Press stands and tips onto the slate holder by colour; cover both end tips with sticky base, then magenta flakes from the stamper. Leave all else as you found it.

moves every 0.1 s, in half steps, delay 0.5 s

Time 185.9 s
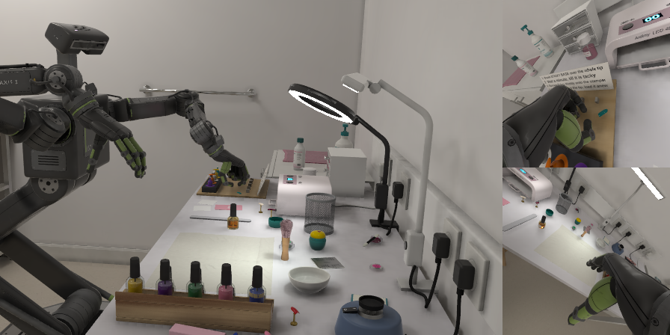C512 R427564530500600500600500491096t515488623i521606624m504606625r487607622l472604602e328523535 L492609674509599488413502450006t517468607i518438608m507456573r490459565l479461559e443545740

L504498491500480500500e506502465
L501500498e502502487
L501510503
L500522504
L499522502
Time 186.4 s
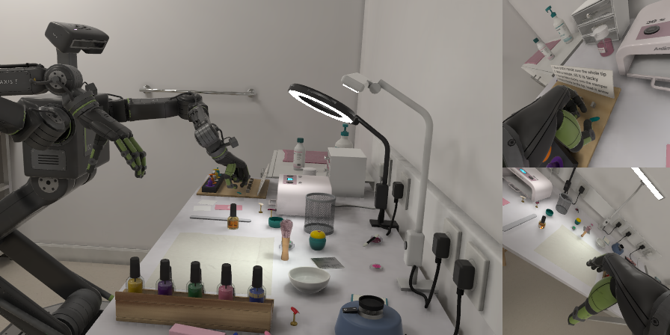C512 R427564530500600500600500491096t515488623i521606624m504606625r487607622l472604602e327522535 L494609669513599491434502425007t518469607i518438608m507456575r490460566l479461559e447546726

L499516502
hold
L499502502
hold
hold
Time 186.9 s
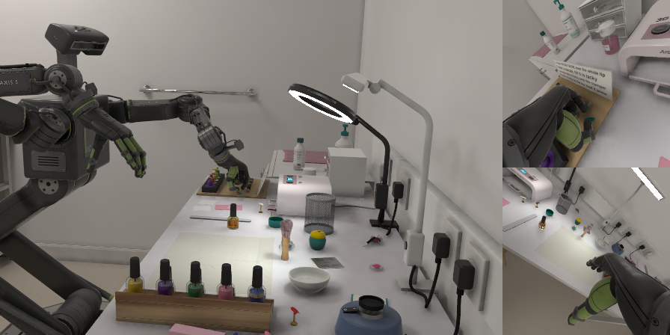C512 R427564531500600500600500491096t515488623i521606624m504606625r487607622l472604602e328523535 L495612668513599492441502419007t518469607i518438608m507456575r490460566l479461559e448547721

Li500500499
L499500502t500495500i500505499
Li500505500
hold
Li501505500
Li501505500
Lt500498500i501505500
Lt500502500i500500499
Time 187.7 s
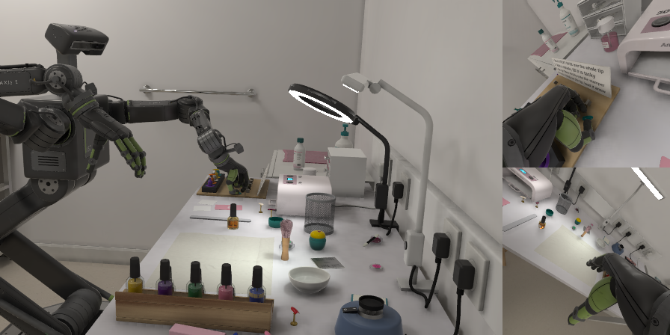C512 R427564530500600500600500491096t515488623i521606624m504606625r487607622l472604602e328523535 L495613668513599492441502419006t518468606i518438608m507456575r490460566l479461559e448549721

Lt500500499i500501498m500500498r500499499l500500499
Lm500500497r500500498l500500498
Lt500499500i500503500r500500497
Li500502500m500500497r500500497l500500498
Ll500499498
